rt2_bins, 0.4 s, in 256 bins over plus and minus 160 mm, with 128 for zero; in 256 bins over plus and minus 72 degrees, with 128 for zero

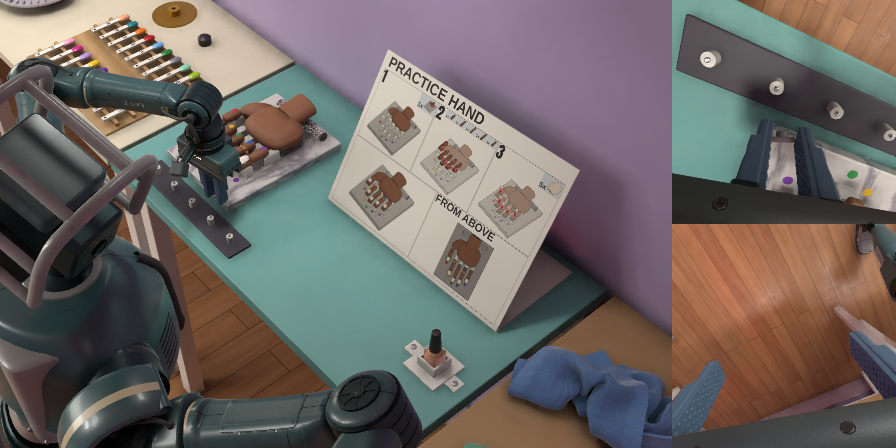R 57 -589 950, 0 0 -100, 0 100 0, 110. L 324 351 829, 1 2 -100, -43 90 1, 21. Base. Camera 32 -912 2045, 27 65 -72, 91 -41 -3

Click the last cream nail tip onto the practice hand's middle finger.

0 128 128 128 128 128 128 0 151 103 134 142 103 168 218 128 128 128
